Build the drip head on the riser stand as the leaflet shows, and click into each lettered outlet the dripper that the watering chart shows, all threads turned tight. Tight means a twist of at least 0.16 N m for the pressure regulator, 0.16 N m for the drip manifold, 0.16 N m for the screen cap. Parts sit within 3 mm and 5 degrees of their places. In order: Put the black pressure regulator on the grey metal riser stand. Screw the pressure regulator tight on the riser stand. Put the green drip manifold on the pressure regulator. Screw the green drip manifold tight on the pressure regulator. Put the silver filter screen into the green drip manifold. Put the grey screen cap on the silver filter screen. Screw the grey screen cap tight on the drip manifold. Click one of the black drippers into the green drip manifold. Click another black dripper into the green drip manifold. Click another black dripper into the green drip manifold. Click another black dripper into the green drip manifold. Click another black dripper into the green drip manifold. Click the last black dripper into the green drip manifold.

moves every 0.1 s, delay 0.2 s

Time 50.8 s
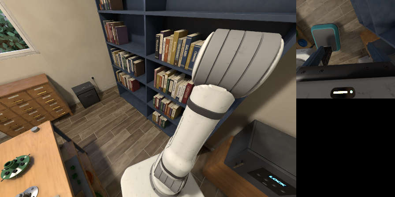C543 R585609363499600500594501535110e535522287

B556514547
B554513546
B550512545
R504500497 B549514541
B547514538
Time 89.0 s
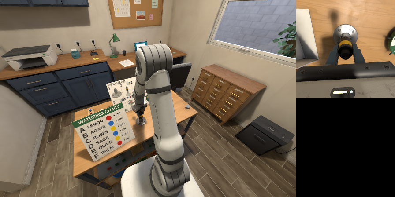C543 R485669375500600500582500557032e503535323

R500500500500555501500
R500500500500554501500
R500500500500548501500
R500500500500539501500
R500500500501523501500
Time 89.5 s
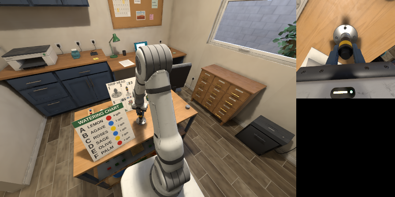C543 R485669375501600499594499465032e503535323

hold
hold
hold
R500500500500494501510
R500500500500488501508
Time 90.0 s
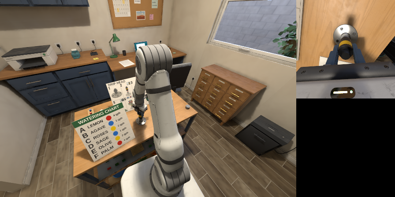C543 R485669375501600500581499441032e503535323

R500500500501478501500
R500500500501468500500
R500500500500457500500
R500500500500450500500
R500500500500446500500
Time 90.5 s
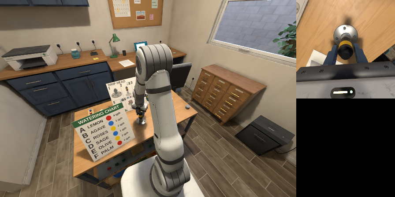C543 R484669375500600500596500473040e503535323

R501499500500444500500
R500500500500444500500
R500500500501444500500
R500500500501444499500
R500499499501444499500
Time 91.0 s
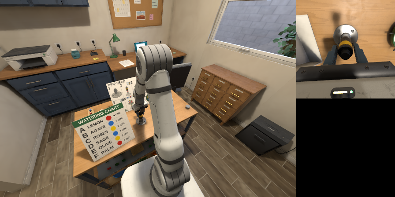C543 R484669375499600499578501563040e503535323

R500500500500445500500
R500500500500445500500
R500500500500445500500
R500500500500444499500
R500500500500444499500
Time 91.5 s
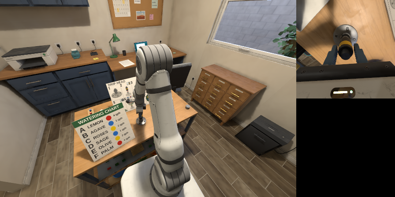C543 R484669375500600500492500600040e503535323

R500500500501445500500
R500499500501452500500
R501499500500462500500
R500500500500478500500
R500500500500491500500
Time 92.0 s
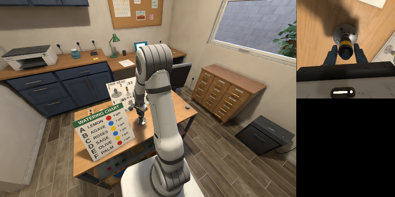C543 R484669375500600500416500555040e503535323

hold
hold
hold
R500500500500506500487
R500500499500513500500
R500500500500523500500
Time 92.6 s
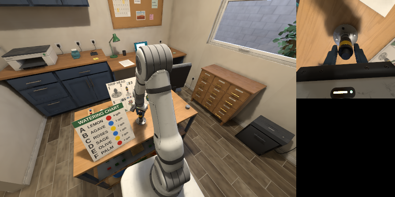C543 R485669375500600500410500543040e503535323

R500500500500532500500
R500500500500543501500
R500500500500551501500
R501500500500556501500
R501500500500557501500
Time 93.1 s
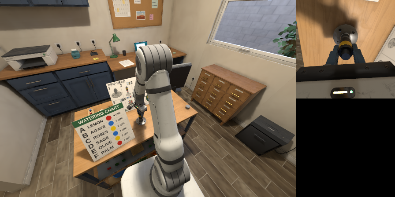C543 R484669375500600500438500578032e503535323

R501500500500558501500
R501500500500558501500
R501500500500558501500
R501500499500557501500
R501500499500557501500
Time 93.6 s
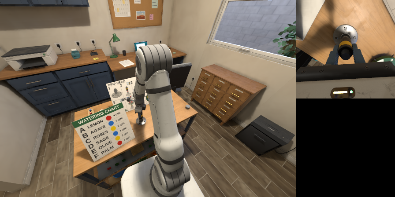C543 R485669375500600500531500595032e503535323

R500500499500556501500
R500500499500552501500
R500500499500545501500
R500500499500537500500
R500500500500530501500
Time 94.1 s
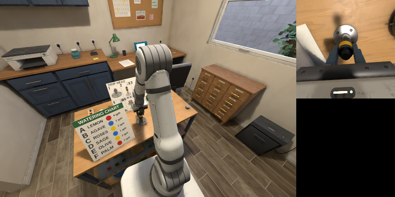C543 R484669375500600500595500530033e503535323

R500500500500524500493
R500500500500519500504
R500500500500511500500
hold
hold
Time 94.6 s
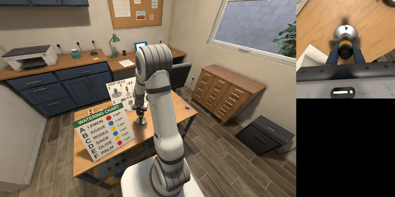C543 R484669375500600500598500482033e503535323

hold
hold
R500500500500501501510
hold
hold
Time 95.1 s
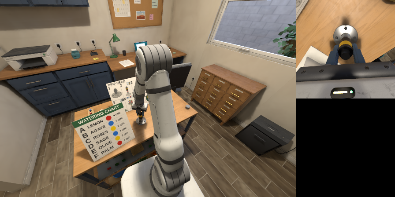C543 R484669375500600500598500479037e503535323

hold
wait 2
R500485499500500499505
R502470500500498499500
R511459507500488500500
R522458515500476500500
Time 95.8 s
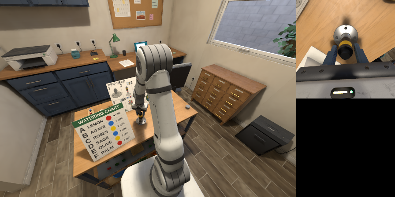C543 R485667375500600500598500478042e504534322

R533464524500464500500
R541473529500456499500
R546485533500451499500
R548495534500449499500
R548507533500447499500
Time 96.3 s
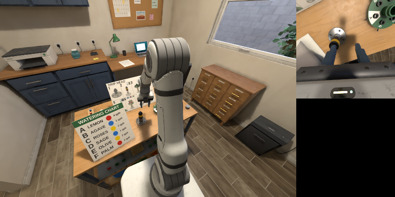C543 R497649384500600500597500524047e512529315

R546516532500446499500
R544525530500446499500
R539531526501448499500
R529534518501456499500
R517532511501467499500
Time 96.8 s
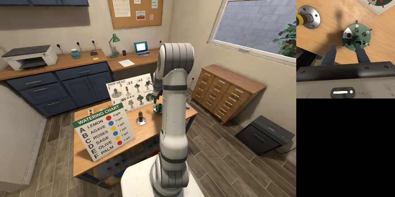C543 R520653400499600499541501591047e521535327

R507521505501481499500
hold
hold
hold
hold
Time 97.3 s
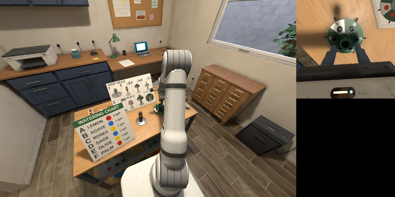C543 R529665405500600500492500600047e525542337

R500507500
R500513500
R500516500
R500514500
R500508499
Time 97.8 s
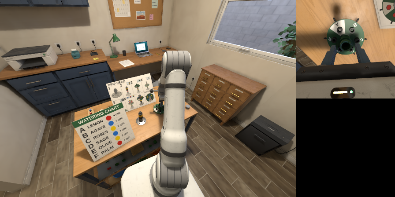C543 R528668405500600500493500600047e525543338

hold
hold
hold
R500500500
R500500500500500500478
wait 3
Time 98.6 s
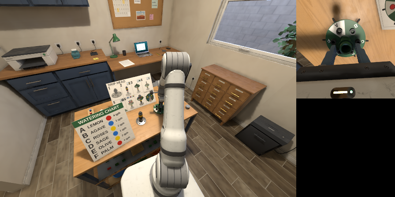C543 R528671405500600500493500600047e525545340

hold
hold
hold
R500500500500500500494
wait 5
R499487499500497500500
R496473497500493500500
R488458493500482500500
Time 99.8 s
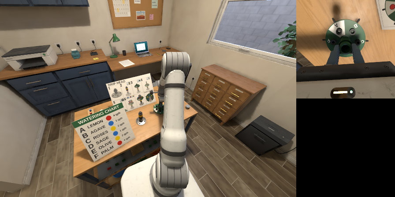C543 R528671405500600500493500600030e525545340

R480452487500471500500
R474450483500465500500
R472452480500464500500
R470456478499463500500
R467458477499463500500
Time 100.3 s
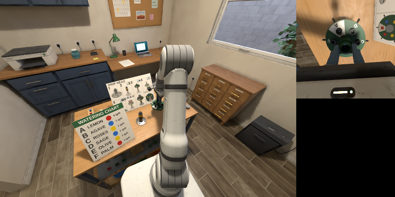C543 R521652401500600500458500591030e521535327

R464462475500463500500
R462466473500463500500
R459475470500463500500
R456486469499465500500
R456503470499467501500
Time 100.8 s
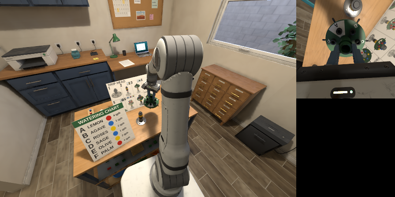C543 R504632389500600500412500547030e516526309

R461517474500469501500
R475526484500478501500
R489527493500487500500
R498518499
R500507500
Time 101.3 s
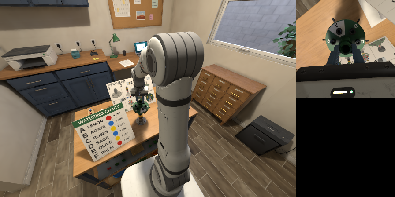C543 R485634376500600500400500494030e511524302

hold
hold
hold
R500501500
R500503500
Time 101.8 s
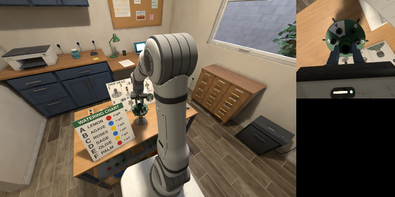C543 R485638375500600500401500490030e510525304

R500505500
R500505500
R500505500
R500505500
R500505500
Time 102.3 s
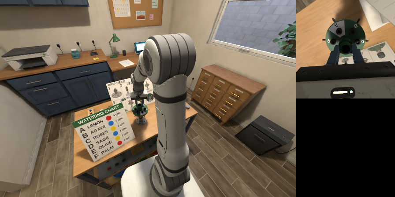C543 R485640375500600500401500490030e510525305

R500505500
R500504500
R500499500
hold
hold
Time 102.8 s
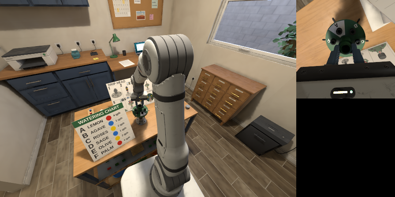C543 R484643376500600500401500490030e509526307

hold
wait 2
R500499500500505500500
R500499500500512500500
R500500500500522500500
R500500500500532500500
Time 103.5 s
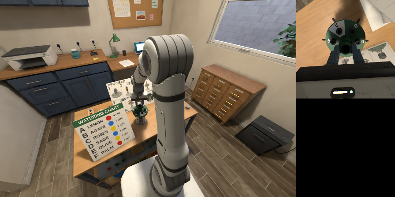C543 R484642376500600500400500492030e509526306

R500500500500543500500
R500500500500552501500
R500500500500556501500
R500500500500557501500
R499500500500557501500
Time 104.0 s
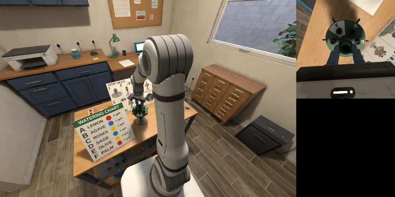C543 R485643376500600500414500551030e509526307

R499500500500557501500
R500500500500557501500
R500500500500558501500
R499500500500558500500
R499500500500557500500
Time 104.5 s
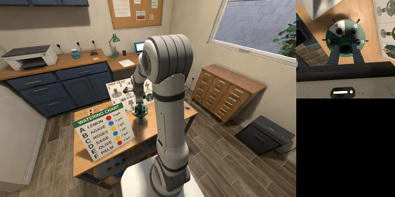C543 R484643376500600500496500600030e509526307

R500500500500557501500
R500500500500557501500
R500500500500557501500
R499500500500557501500
R500500500500558501500
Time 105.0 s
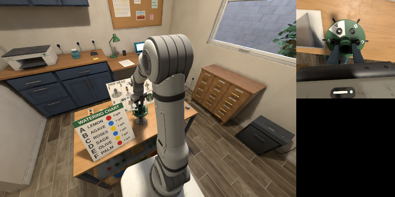C543 R485643376500600500582500557030e509526307

R500500500500557501500
R500500500500557501500
R500500500500557501500
R500500500500558501500
R500500500500557501500
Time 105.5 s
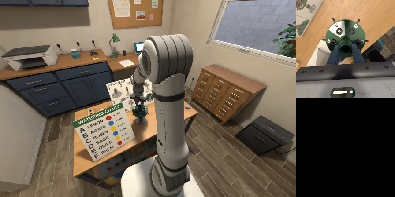C543 R485643376501600500592499461030e509526307

R500500500500557501500
R500500500501557501500
R500500500501558500500
R500500500500557500500
R500500500500557500500
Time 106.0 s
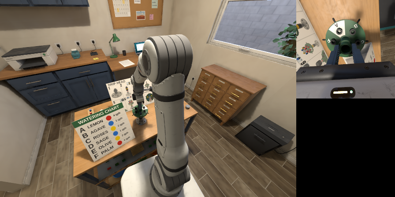C543 R484643376500600499517499401030e509526307

R500500500500556500500
R500500500500549500500
R500500500500539500500
R500500500500523500500
hold
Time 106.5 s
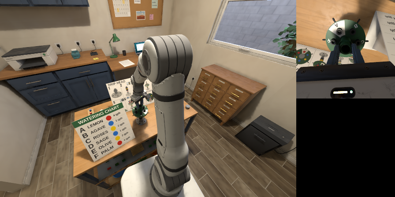C543 R484643376500600499429500430030e509526307

hold
hold
R500500500501494500510
R500500500501487500508
R500500500500478500500
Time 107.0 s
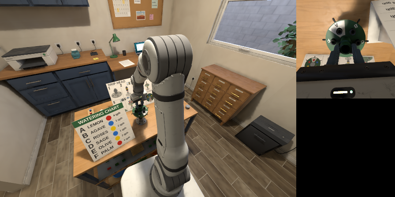C543 R484643376500600499416500446030e509526307

R500499500500469500500
R500499500500456500500
R500499500500446500500
R500500500500442500500
R500500500500441500500
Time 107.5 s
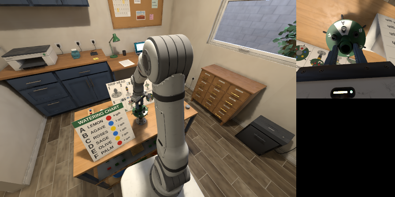C543 R484643376500600500448500415038e509526307

R500500500500440500500
R500499500500440499500
R500500500500441499500
R500500500500441500500
R500500499500441500500
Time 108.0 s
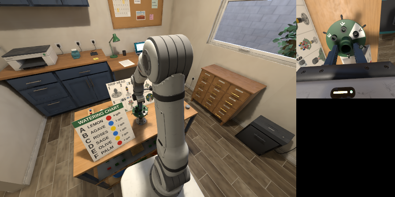C543 R484643376500600500547500411038e509526307

R501499500500440500500
R500499500500440500500
R500500500500440500500
R500500500500441500500
R500500500501441499500
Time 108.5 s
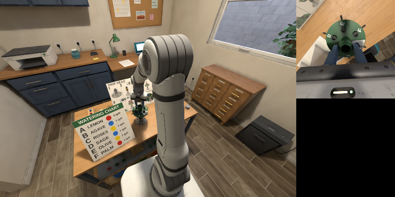C543 R484643376500600500600500495038e509526307

R500500500501441499500
R500500499500440500500
R500500500500440500500
R500500500500441500500
R500500500500441499500
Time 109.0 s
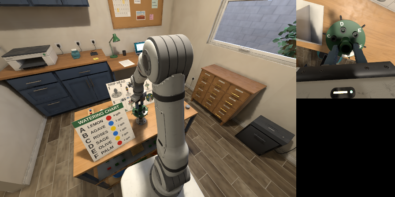C543 R484643376500600500555500584038e509526307

R500499500500442499500
R500500500500449500500
R500500500500460500500
R501500500500477500500
hold
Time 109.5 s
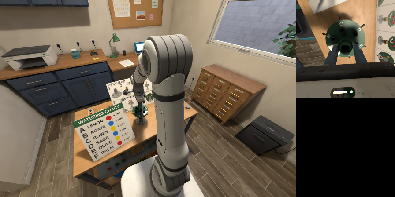C543 R484643376500600500460500592038e509526307

hold
hold
R500500500500506500487
R500500500500513500500
R500500500500522500500
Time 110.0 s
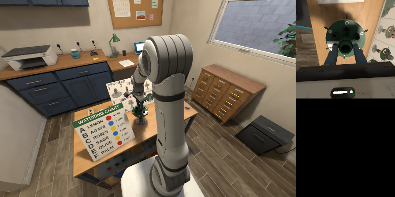C543 R485643376500600500442500582038e509526307

R500500500500532500500
R499500500500544500500
R499500500500553500500
R499500500500558501494
R499500500500560501500
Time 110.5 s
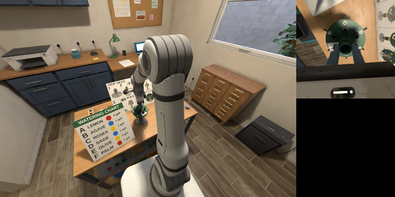C543 R485643376500600499484501599030e509526307

R499500500500560501500
R499500500500559500500
R499500500500559500500
R500500500500559501500
R500500501500559501500
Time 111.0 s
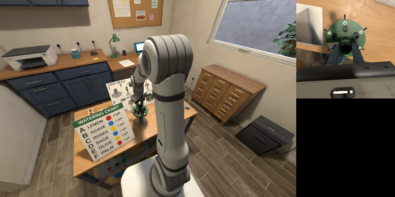C543 R484643376500600500576500565030e509526307

R500500501500559501500
R500500501500560501500
R500500501500560501500
R500500501500559501500
R500500500501559501500
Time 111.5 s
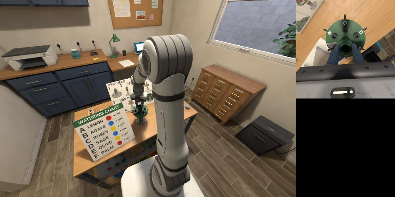C543 R485643376500600500595500467030e509526307

R500500500501560500500
R500500501500560500500
R500500500500559501500
R500500500501559501500
R500500500500559500500
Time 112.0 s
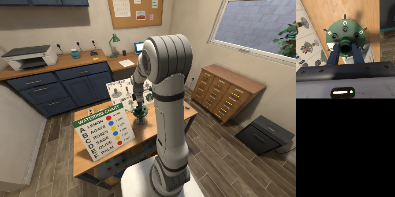C543 R484643376500600499519499402030e509526307

R500500500500558500500
R500500500500550500500
R500500500500539500500
R500500500500523500500
hold
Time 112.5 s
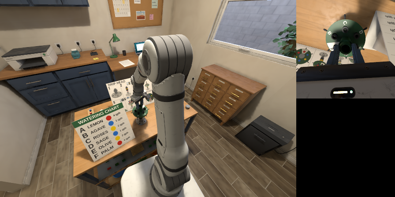C543 R484643376500600500429500430030e509526307

hold
hold
R500500500500495500510
R500500500500488500508
R500500500500477500500
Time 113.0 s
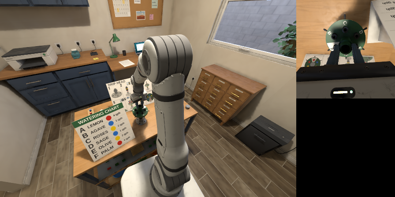C543 R484643376500600500416500446030e509526307

R500499500500468500500
R500499500500456500500
R500500500500447500500
R500500500500442500500
R500500500500440500500
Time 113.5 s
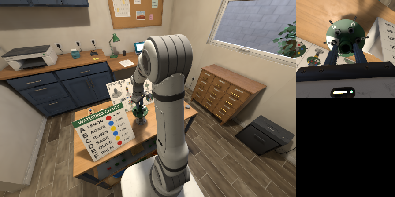C543 R484643376500600500456500410038e509526307

R500500500500440500500
R500500499500440500500
R500500500500441500500
R500499500501441500500
R501500500501441500500
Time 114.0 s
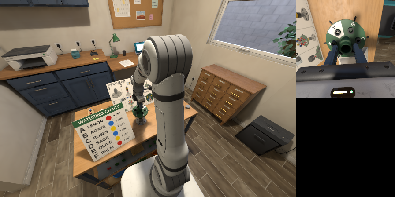C543 R484643376500600500555500417038e509526307

R501500499500440499500
R500500500500440499500
R499500500500440500500
R500500500500441500500
R501500500500441499500
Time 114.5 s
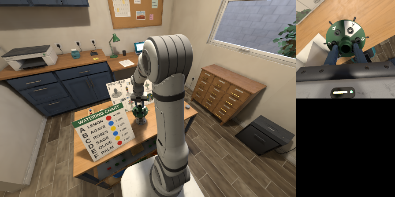C543 R484643376500600500600500506038e509526307

R500500500500441499500
R500499500500440500500
R500499500500440500500
R500499500500440500500
R500500500500441500500
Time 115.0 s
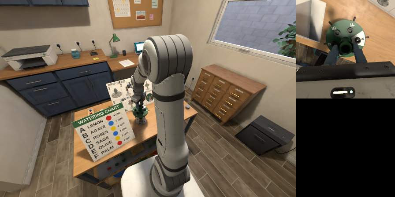C543 R484643376500600500546500589038e509526307

R500500500500442500500
R500500500501450500500
R500500500501460500500
R500500500500477500500
hold
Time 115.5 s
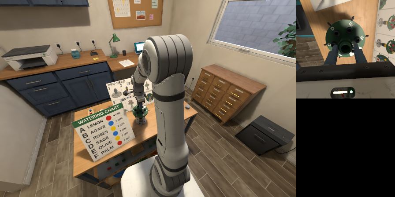C543 R484643376500600500454500589038e509526307

R500500500500499500500
hold
hold
R500500500500506500487
R500500500500513500500
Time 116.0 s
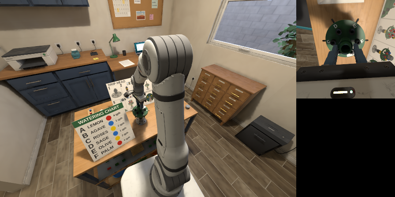C543 R484643376500600500442500581038e509526307

R500500500500523500500
R500500500500532500500
R500500500500544500500
R500500500500553500494
R500500500500558500500
